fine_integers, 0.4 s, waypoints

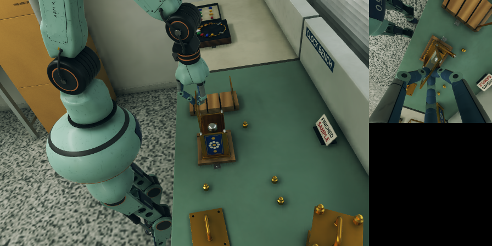R 306 -172 232, 1 6 -100, 94 -35 -1, 0, tips 0 -9 146, 6 5 144, -5 5 145. Base. Camera 121 -826 755, 15 73 -66, 93 -34 -17
30579,-17188,23241,-25465,-17626,-659,0,0,-929,14607,558,474,14416,-460,464,14540,0,0,0

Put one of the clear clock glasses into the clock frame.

30875,-16619,11784,-25775,-17819,446,2314,0,1401,13092,-1802,-1020,12371,2089,-1246,12225,-11,10,0
